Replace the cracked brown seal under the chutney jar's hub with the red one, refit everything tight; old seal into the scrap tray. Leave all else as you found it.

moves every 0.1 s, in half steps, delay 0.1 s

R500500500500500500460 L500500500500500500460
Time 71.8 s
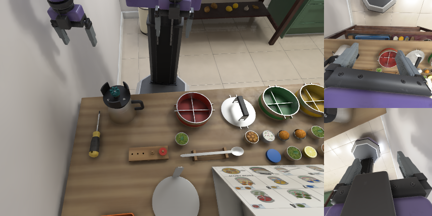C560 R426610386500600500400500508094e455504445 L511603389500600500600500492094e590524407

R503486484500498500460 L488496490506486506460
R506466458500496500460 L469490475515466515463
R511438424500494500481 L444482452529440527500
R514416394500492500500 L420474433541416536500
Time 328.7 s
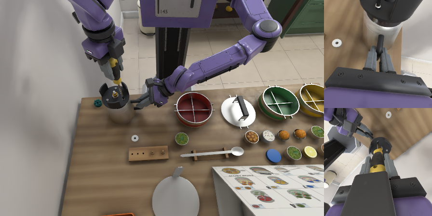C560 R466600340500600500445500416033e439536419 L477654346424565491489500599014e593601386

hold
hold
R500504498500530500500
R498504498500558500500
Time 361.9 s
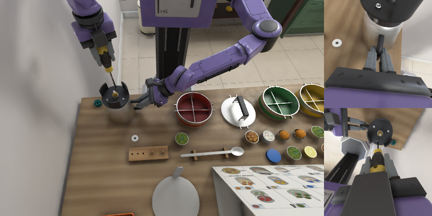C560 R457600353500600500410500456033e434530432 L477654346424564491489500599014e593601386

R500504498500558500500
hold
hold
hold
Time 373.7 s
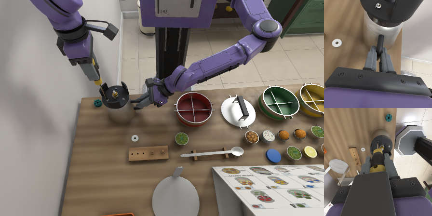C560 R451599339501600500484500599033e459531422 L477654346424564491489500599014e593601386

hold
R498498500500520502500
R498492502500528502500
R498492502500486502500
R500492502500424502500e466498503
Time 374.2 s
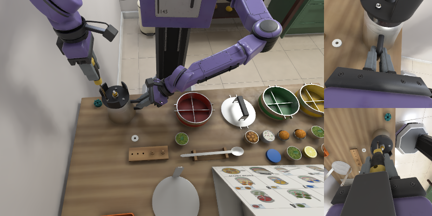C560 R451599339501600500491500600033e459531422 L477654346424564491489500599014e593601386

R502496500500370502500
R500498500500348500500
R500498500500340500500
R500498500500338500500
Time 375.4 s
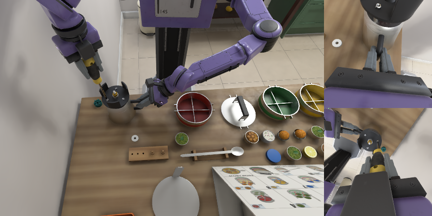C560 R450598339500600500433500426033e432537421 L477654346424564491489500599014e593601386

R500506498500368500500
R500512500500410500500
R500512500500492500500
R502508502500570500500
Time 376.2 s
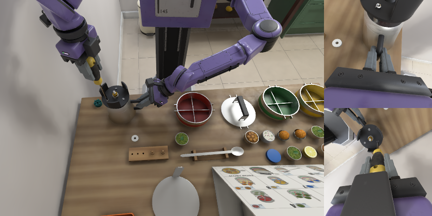C560 R450600339500600499456500410033e428539420 L477654346424564491489500599014e593601386

R500504500502666500500
R500504500500666500500e566472506
R500504500500664500500
R498504500500666500500
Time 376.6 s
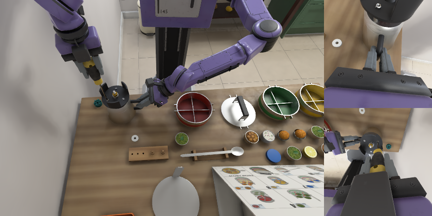C560 R451600339500600500402500478033e439534422 L477654346424564491489500599014e593601386

R498504500500666500500
R498504500502666500500
R498506500502666500500
R498504500502660500500
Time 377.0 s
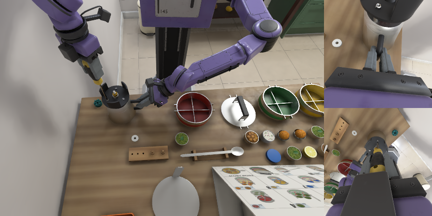C560 R451600340501600500422501563033e449531423 L477654346424564491489500599014e593601386

R500498500502634502500
R500492500502594502500
R500492500502512502500
R500492500500432502500
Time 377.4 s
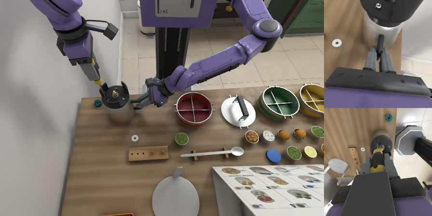C560 R451599339501600500487500599033e459531422 L477654346424564491489500599014e593601386

R500496500498374500500
R500496500498348500500e434502506
R500498500500340500500
R500498500500338500500
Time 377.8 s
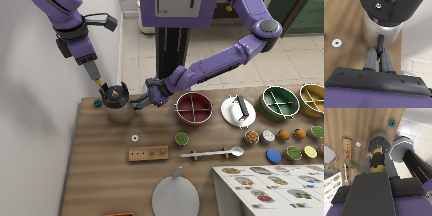C560 R450599339500600500443500582033e453531422 L477654346424564491489500599014e593601386

R500498500500338500500
R500498500498338500500
R500498502498338500500e428522495
R498498502498338500500
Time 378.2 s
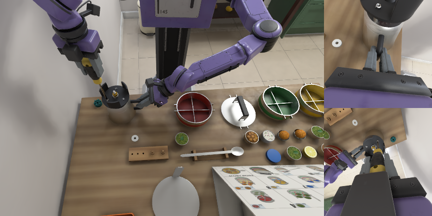C560 R451599339500600500400500506033e442533422 L477654346424564491489500599014e593601386

R498498500500338500500
R498500498500338500500
R500500498500338500500
R500500498498346500500e444540486
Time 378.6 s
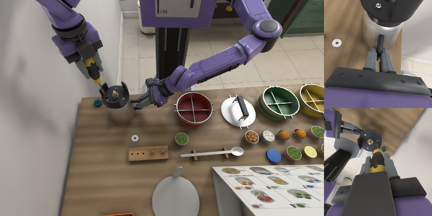C560 R450598339500600500433500426033e432538421 L477654346424564491489500599014e593601386

R500498498498388500500
R500498500498436500500
hold
hold
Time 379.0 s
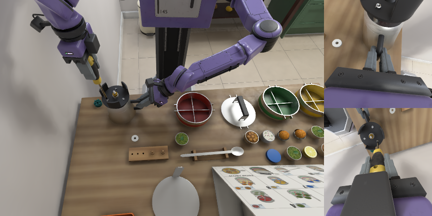C560 R450599339500600500496500400033e425543419 L477654346424564491489500599014e593601386

R500500500
hold
R500504500500490500500
R500510500500472500500
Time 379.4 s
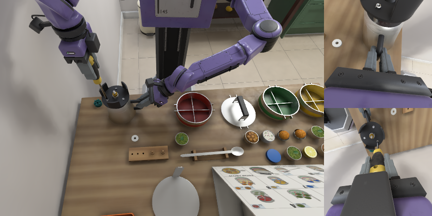C560 R450599339500600500499500400033e424543419 L477654346424564491489500599014e593601386

R500512502500490500500
R500510502500546500500
R502506502500606500500e530474509
R502504500502644500500
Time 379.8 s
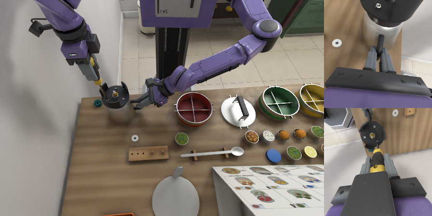C560 R450600339501600500502500400033e424543419 L477654346424564491489500599014e593601386

R502504500502658500500
R502504500502664500500
R502504500502664500500e564466508
R502504498500666500500
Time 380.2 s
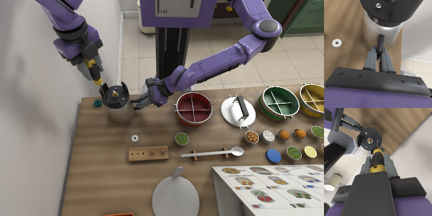C560 R450600339500600500429500429033e432537421 L477654346424564491488500599014e593601386

R500504498500664500500
R500504498500666500500
R498504498500664500500
R498504498500666500500
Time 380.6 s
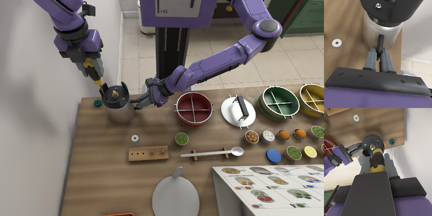C560 R451600340500600500401500511033e443533422 L477654346424564491489500599014e593601386

R498504500500664500500e566492500
R498506500500666500500
R498502500500648502500
R500494500502620502500
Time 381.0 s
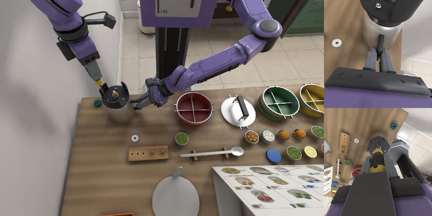C560 R451600339501600500447501585033e453531422 L477654346424564491489500599014e593601386

R500492500502554502500
R500490500500470502500
R500494502500398502500
R500496500498358500500
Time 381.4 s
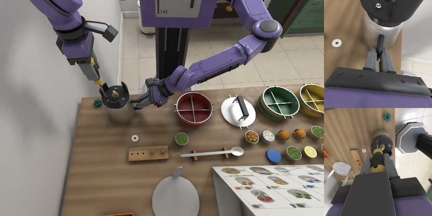C560 R451599339500600500487500599033e458531422 L477654346424564491489500599014e593601386

R500498500500344500500
R500498500500340500500
R500498500500338500500e426512499
R500500502500336500500
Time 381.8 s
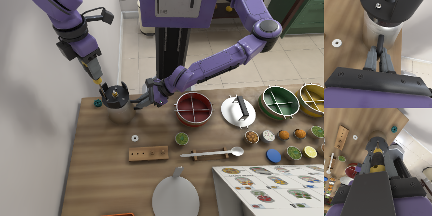C560 R451599339500600500419500559033e449531423 L477654346424564491489500599014e593601386

R500500500498336500500
R498498500498338500500
R498498500498338500500
R498498500500338500500e434536490
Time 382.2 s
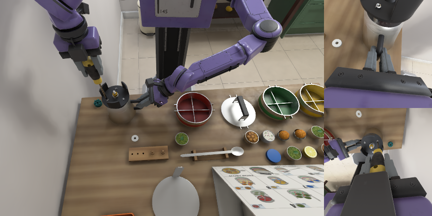C560 R450599339500600500404500473033e438534422 L477654346424564491489500599014e593601386

R500500500500338500500
R500500498500338500500
R500502498500354500500
R500508498498384500500
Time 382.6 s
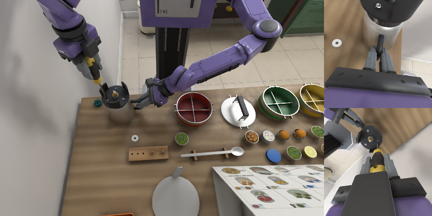C560 R450599339500600500461500408033e428540420 L477654346424564491489500599014e593601386

R500512500498448500500e478518493
R500510502500532500500e502496502
R502506502500602500500e526478509
R502504502502644500500
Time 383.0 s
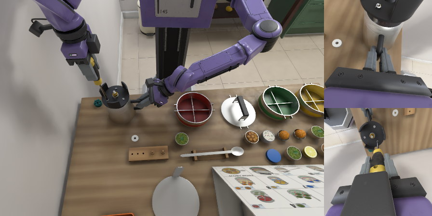C560 R450600339500600500502500400033e424543419 L477654346424564491489500599014e593601386

R502504500502660500500
R502504500502664500500
R502504500502666500500e564466508
R500504500500666500500
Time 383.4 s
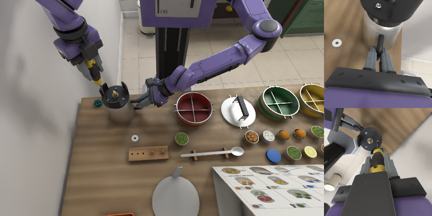C560 R450600339500600500429500429033e432538421 L477654346424564491489500599014e593601386

R500504498500666500500
R498504498500666498500
R498504498500666500500
R498504498500666500500
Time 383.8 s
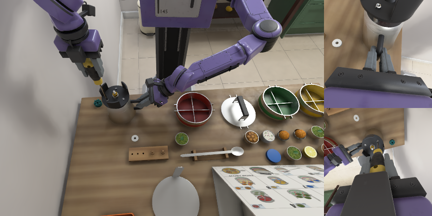C560 R451600340500600500401500511033e442533422 L477654346424564491489500599014e593601386

R500504500500666500500
R500506500500666502500
R498504500500638502500
R498504500502590502500
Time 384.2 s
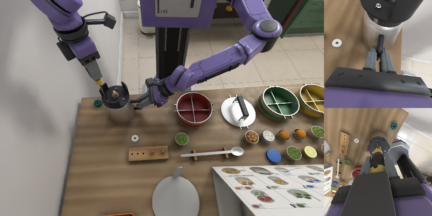C560 R451600340501600500447501585033e453531422 L477654346424564491489500599014e593601386

hold
hold
R498504500500506502500
hold
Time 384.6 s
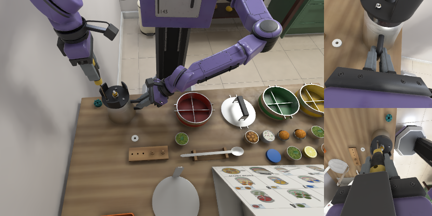C560 R451600339501600500482500598033e458531422 L477654346424564491489500599014e593601386

hold
hold
R498498500500522502500
R498492500500530502500
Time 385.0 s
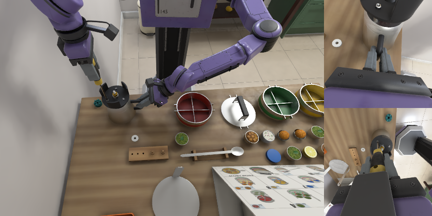C560 R451600339501600500483500599033e458531422 L477654346424564491489500599014e593601386

R498492500500488502500
R498492500500426502500e464498503
R500494500500372500500
R500496500500348500500
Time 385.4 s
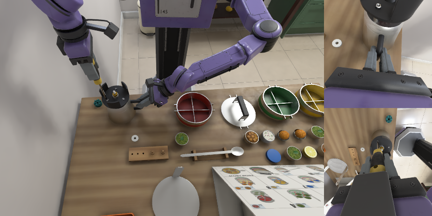C560 R451599339500600500471500596033e458531422 L477654346424564491489500599014e593601386

R500498500500340500500
R500498502500338500500
R500500502500338500500
R500498502500338500500
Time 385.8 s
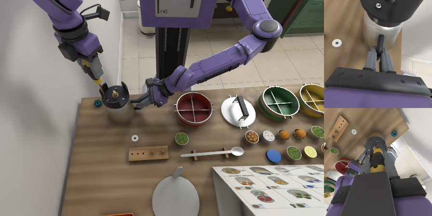C560 R451599339500600500408500539033e447532423 L477654346424564491489500599014e593601386

R500500500500338500500e426524495
R498498500500338500500
R498498500498338500500
R498498500498338500500
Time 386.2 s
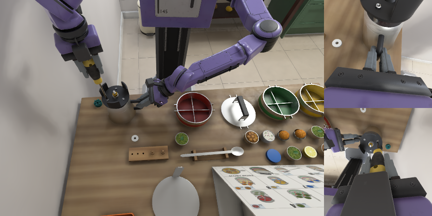C560 R450599340500600500412500452033e436535422 L477654346424564491489500599014e593601386

R500498500498338500500
R500500498500342500500e447544484
R500506498500368500500
R498512498500408500500
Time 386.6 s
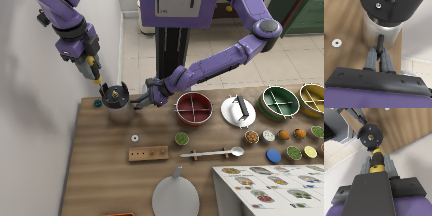C560 R450599339500600500481500402033e427541420 L477654346424564491489500599014e593601386

R500512500500492500500
R502508502500570500500
R502504502500628500500
R502504502502654500500e552462512
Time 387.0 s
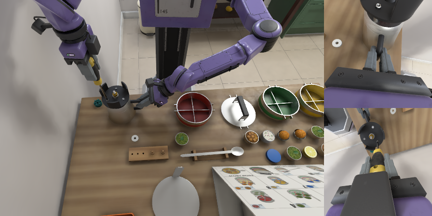C560 R450600339500600500486500401033e424543419 L477654346424564491489500599014e593601386

R502504500502662500500
R500504500502664500500
R500504498502664500500
R500504498502666500500e566472506
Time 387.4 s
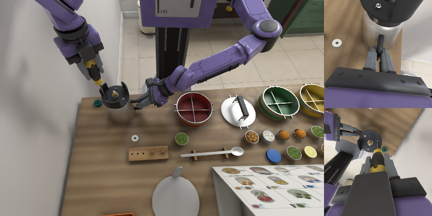C560 R450600340500600500415500447033e433537421 L477654346424564491488500599014e593601386

R500504498502666500500
R500504498500666500500
R498504500500666500500
R498504500500666500500
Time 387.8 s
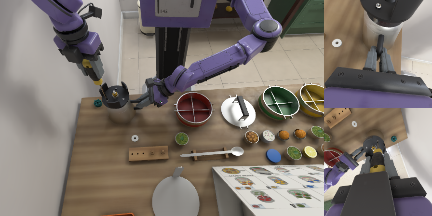C560 R451600339500600500406500533033e443533422 L477654346424564491489500599014e593601386

R498506500500666500500
R500504500502660502500
R500498500502634502500
R500492500502594502500
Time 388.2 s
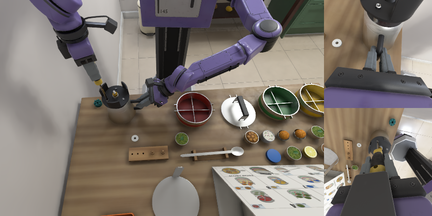C560 R451600339501600500466501594033e454531422 L477654346424564491489500599014e593601386

R498492500500512502500
R498492500500434502500
R500494500500374502500e446500504
R502498500500348500500
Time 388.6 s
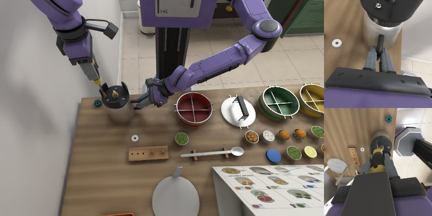C560 R450599339500600500471500596033e458531422 L477654346424564491489500599014e593601386

R500498500500340500500
R500498502500338500500
R500498502500338500500
R500498502500338500500
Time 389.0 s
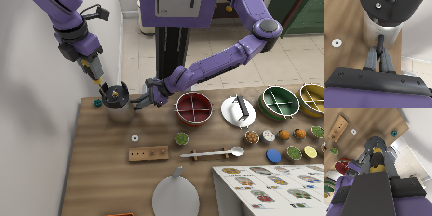C560 R450599340500600500408500539033e447532422 L477654346424564491489500599014e593601386

R500498500500338498500
R498498500500338500500e426530493
R498500500498338500500
R498500498498338500500
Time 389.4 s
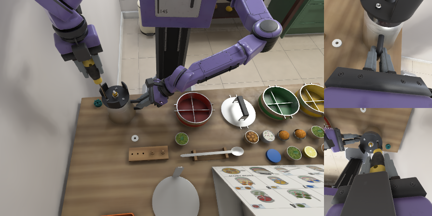C560 R450599340500600501412500452033e436535422 L477654346424564491489500599014e593601386

R498498498498338500500
R500498498500346500500
R500498498500388500500
R500500500500436500500
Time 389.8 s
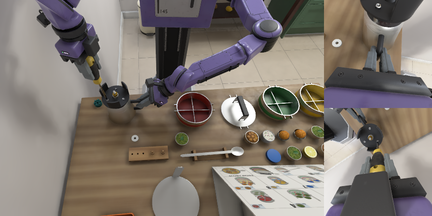C560 R450599339500600500480500402033e426541420 L477654346424564491489500599014e593601386

R500500500
hold
hold
hold
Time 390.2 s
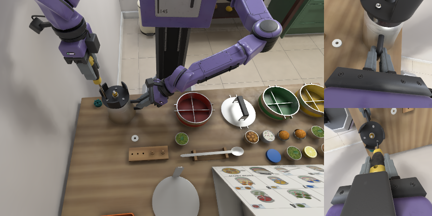C560 R450599339500600500499500400033e424543419 L477654346424564491489500599014e593601386

R502506500500480500500
R502512500500472500500
R502512502500514500500e496504500
R500508502500576500500e516486507
R500504502500628500500e536472511
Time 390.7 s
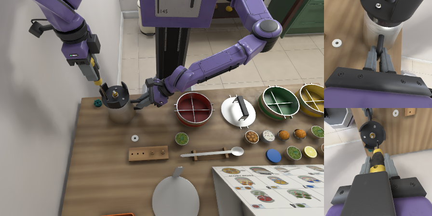C560 R450600339500600500506500400033e423544419 L477654346424564491489500599014e593601386

R502504502502654500500
R502504500502662500500
R502504500502664500500
R502504500502664500500e564468508
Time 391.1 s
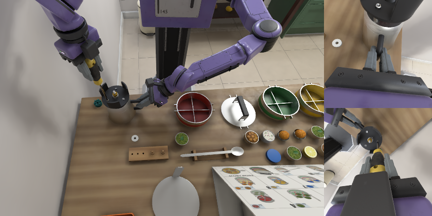C560 R450600340500600500437500422033e430539421 L477654346424564491489500599014e593601386

R500504500500666498500
R500504498500666500500
R500504498500666500500
R500504498502666500500
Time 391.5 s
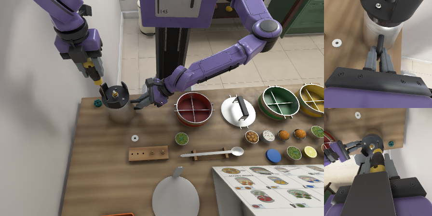C560 R450600340500600500400500500033e440534422 L477654346424564491489500599014e593601386

R498504500500666500500
R498504500500664500500
R498504500500660502500
R498498500502634502500
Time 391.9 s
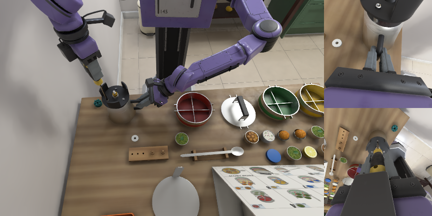C560 R451600340501600500438501578033e452531422 L477654346424564491489500599014e593601386

R500492500502594502500
R498492500500512502500
R500492502500432502500e470498503
R500494502500374502500e444498504
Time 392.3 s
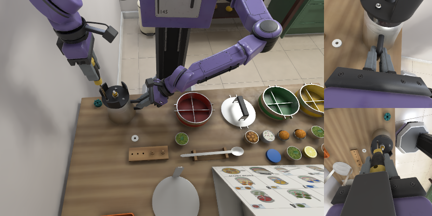C560 R451599339500600500491500600033e459531422 L477654346424564491489500599014e593601386

R502498500500348500500
R500498500500340500500
R500498500500338500500
R500498502500338500500
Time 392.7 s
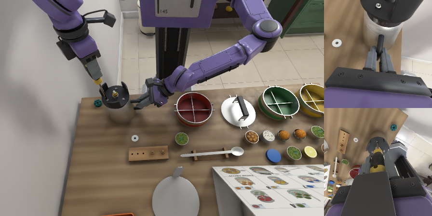C560 R451599339500600500426500567033e450531422 L477654346424564491489500599014e593601386

R500498502500338500500
R500500500500338500500e426526495
R498498500500338500500
R498500500500338500500
